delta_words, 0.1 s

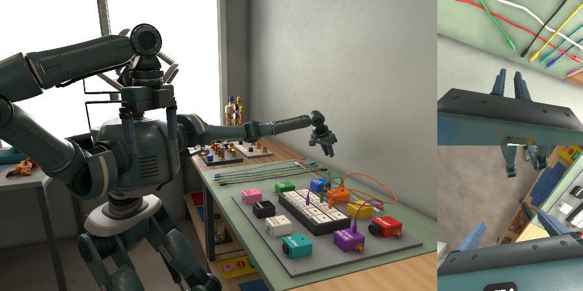R -149 151 592, 0 100 0, 55 0 83, 110. L 525 415 1276, 43 88 21, -44 0 90, 19. Base. Camera 519, -1 27 96, 100 3 0

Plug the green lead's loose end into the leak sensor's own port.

R right 0 L down 19 near 7 tipaway 3 ccw 7 tipright 3 open 6 B500500500
